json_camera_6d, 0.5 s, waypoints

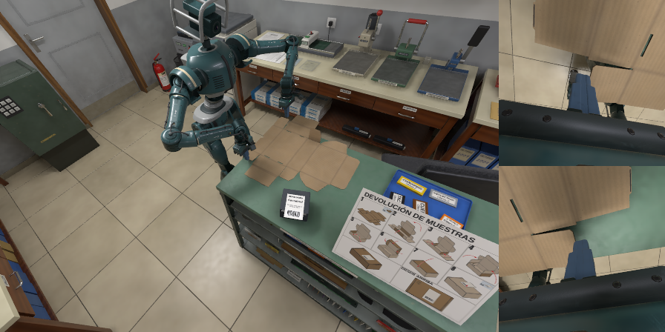R -13 -45 1211, 18 64 75, -59 68 -44, 0. L 235 -319 1407, 13 70 70, -60 62 -51, 0. Base. Camera 1786, -10 -64 -76
{"right": {"position": [-0.013, -0.045, 1.211], "rotation": [0.789, 0.366, -0.494, -0.589, 0.680, -0.436], "gripper": 0.000}, "left": {"position": [0.235, -0.319, 1.407], "rotation": [0.793, 0.352, -0.497, -0.596, 0.619, -0.512], "gripper": 0.000}, "base": [0.000, 0.000, 0.000]}

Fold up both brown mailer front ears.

{"right": {"position": [-0.013, -0.024, 1.230], "rotation": [0.788, 0.367, -0.495, -0.588, 0.686, -0.429], "gripper": 0.000}, "left": {"position": [0.242, -0.302, 1.434], "rotation": [0.794, 0.352, -0.496, -0.596, 0.615, -0.517], "gripper": 0.000}, "base": [0.000, 0.000, 0.000]}
